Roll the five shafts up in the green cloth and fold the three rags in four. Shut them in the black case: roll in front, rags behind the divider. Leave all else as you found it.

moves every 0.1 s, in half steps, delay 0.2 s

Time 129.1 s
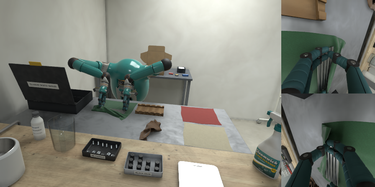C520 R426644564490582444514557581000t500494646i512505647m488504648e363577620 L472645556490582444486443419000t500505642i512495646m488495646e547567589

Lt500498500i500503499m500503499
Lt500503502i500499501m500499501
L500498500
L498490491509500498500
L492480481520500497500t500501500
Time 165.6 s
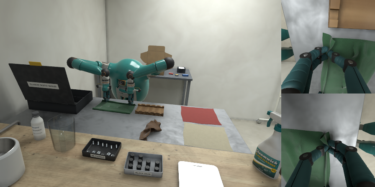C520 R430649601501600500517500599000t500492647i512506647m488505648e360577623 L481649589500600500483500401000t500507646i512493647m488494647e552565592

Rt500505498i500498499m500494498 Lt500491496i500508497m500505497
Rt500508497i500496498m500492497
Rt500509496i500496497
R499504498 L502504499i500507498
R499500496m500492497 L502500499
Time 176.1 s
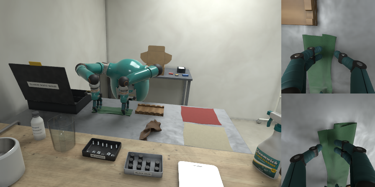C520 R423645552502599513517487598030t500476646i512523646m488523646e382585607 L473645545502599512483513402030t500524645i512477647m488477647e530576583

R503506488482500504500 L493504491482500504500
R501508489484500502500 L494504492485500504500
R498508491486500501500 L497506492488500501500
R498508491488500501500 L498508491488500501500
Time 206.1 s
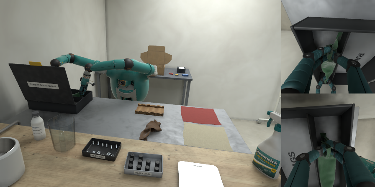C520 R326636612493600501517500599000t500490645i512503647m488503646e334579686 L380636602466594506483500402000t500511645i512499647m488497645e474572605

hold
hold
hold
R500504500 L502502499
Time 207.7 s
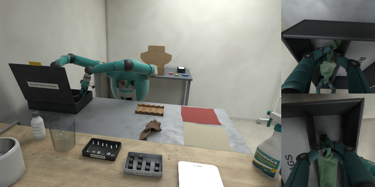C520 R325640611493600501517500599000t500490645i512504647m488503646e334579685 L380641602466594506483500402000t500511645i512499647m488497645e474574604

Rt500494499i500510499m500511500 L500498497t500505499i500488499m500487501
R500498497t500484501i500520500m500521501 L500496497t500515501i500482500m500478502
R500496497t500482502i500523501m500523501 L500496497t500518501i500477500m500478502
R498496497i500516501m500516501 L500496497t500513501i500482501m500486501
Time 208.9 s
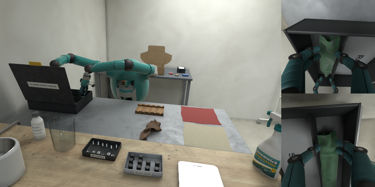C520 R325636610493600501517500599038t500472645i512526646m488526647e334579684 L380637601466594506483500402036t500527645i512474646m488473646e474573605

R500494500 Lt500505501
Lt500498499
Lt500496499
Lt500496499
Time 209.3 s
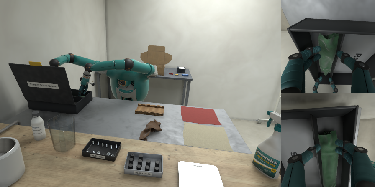C520 R325635610493600501517500599038t500472645i512526646m488526647e334579684 L381635600466594506483500402042t500532646i512474646m488473646e474572605

hold
hold
Lt500499500
R500498500 L500498500
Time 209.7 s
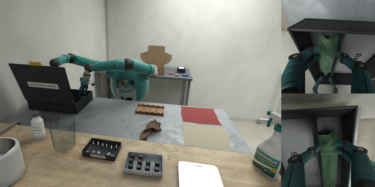C520 R325634610493600501517500599038t500472645i512526646m488526647e334579684 L380635600466594506483500402038t500528645i512474646m488473646e474572605

R502484499 L502484499
R504462499 L504462499
R508446497500500497500 L509444498
R510440497 L509438498500500497500
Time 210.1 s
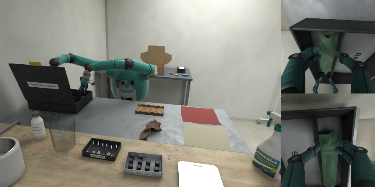C520 R325631610493600501517500599038t500472645i512526646m488526647e334578684 L381632600466594506483500402037t500528645i512474646m488473646e475571605

R516444495500500497500 L516442495499500496500
R522452493 L523452494499500496500
R540456486500500497500 L537458486499500493500
R557460478499500496500 L554460481498500491500
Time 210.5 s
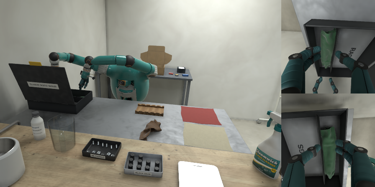C520 R328619609495600501517500599038t500472645i512526646m488526647e334577681 L384619599468595505483500401037t500528645i512474646m488473646e477565606

R573464473499500496500 L570462476498500491500
R586464471499500496500 L582464472500500490500
R593468470 L588468469500500487500
R597474472500500497500e514478453 L590474473499500488500
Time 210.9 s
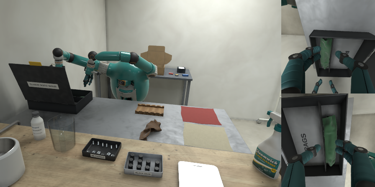C520 R343610604498600500517500599038t500472645i512526646m488526647e335575674 L399611594475597504483500401037t500528645i512474646m488473646e488558602

R597480475 L588480477499500488500
R595482479500500497500 L589484481499500488500
R595490484 L589488484500500490500e569476491
R599492486 L591492487498500491500
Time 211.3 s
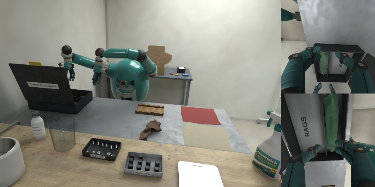C520 R364606598499600500517500599038t500472645i512526646m488526647e338571664 L418606589483598503483500401037t500528645i512474646m488473646e502553599

R603492488 L597492490498500491500
R607492490 L601494490500500490500
R611494489e537474443 L604494490500500490500
R611496489e543472441 L603494493500500490500
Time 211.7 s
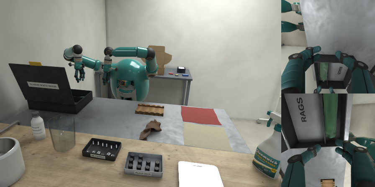C520 R386604595499600500517500599038t500472645i512526646m488526647e344567652 L439605586489599502483500401037t500528645i512474646m488473646e520549597

R609494491e549474439 L602494494498500491500
R606494493e551476442 L599496494498500491500e580510501
R599496494e553478448 L593496493501500492500e573520499
R592498494e554480452 L585496495499500493500
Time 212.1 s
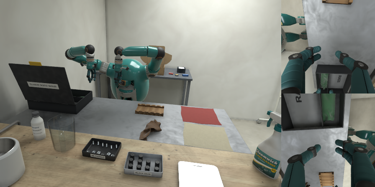C520 R410603593499600500517500599038t500472645i512526646m488526647e354561639 L461603584495600500483499401037t500528645i512474646m488473646e538549598

R581498493 L573498496499500493500
R570496496 L564496498499500493500
R544498498 L543498497
R517500499
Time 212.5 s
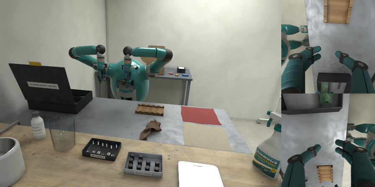C520 R428602592499600500517500599038t500472645i512526646m488526647e365557630 L478603583499600500483500401037t500528645i512474646m488473646e551551600

hold
R497500500
hold
hold
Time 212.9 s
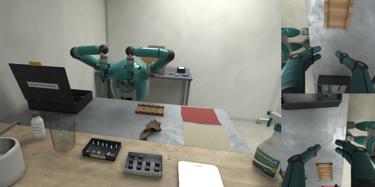C520 R430602592500600500517500599038t500472645i512526646m488526647e367557629 L480603583500600500483500401037t500528645i512474646m488473646e553551600

B500502500
B500505500
B500508500
B501509500
B501511500
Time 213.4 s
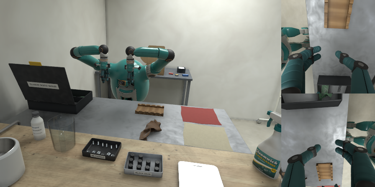C520 R431602591500600500517500599038t500472645i512526646m488526647e369557628 L481603583500600500483500401037t500528645i512474646m488473646e554551600

B500514500
B500516500
B501518500
B501519500
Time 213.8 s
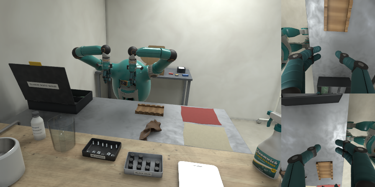C520 R436602590500600500517500599038t500472645i512526646m488526647e374557627 L486603581500600500483500401037t500528645i512474646m488473646e560551599

B501521500
B501524500
B501526500
B501527500
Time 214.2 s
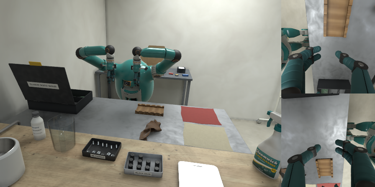C520 R445602588500600500517500599038t500472645i512526646m488526647e383557625 L494603579500600500483500401037t500528645i512474646m488473646e569551597

B501528500
B501530499
B501532499
B501533500
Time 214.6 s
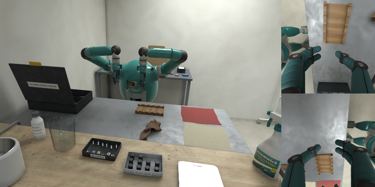C520 R456602586500600500517500599038t500472645i512526646m488526647e395557623 L506603577500600500483500401037t500528645i512474646m488473646e581551594

B501534500
B502536500
B502537500
B501538500
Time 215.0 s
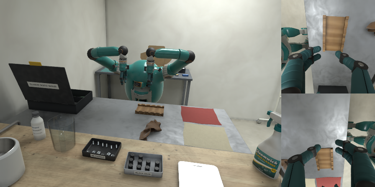C520 R470602583500600500517500599038t500472645i512526646m488526647e409557620 L520603574500600500483500402037t500528645i512474646m488473646e595551591

B501538500
B502539500
B502539500
B501540500
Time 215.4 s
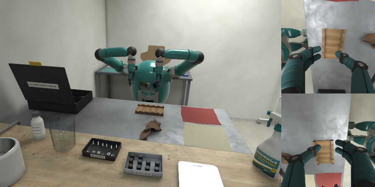C520 R487602580500600500517500599038t500472645i512526646m488526647e425557616 L536603571500600500483500402037t500528645i512474646m488473646e611551587

B501541499
B502541499
B502541500
B502541500
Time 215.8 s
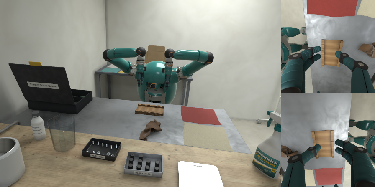C520 R503602576500600500517500598038t500472645i512526646m488526647e442557612 L553603567500600500483500402037t500528645i512474646m488473646e628551583

B501541500
B501541500
B501540500
B502540500
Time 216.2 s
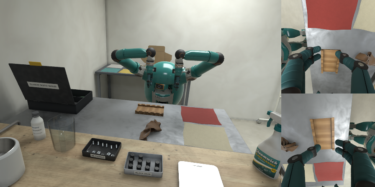C520 R521602572500600500517500598038t500472645i512526646m488526647e460557609 L570603563500600500483500402037t500528645i512474646m488473646e645551580

B502539500
B502539500
B501537500
B501536499
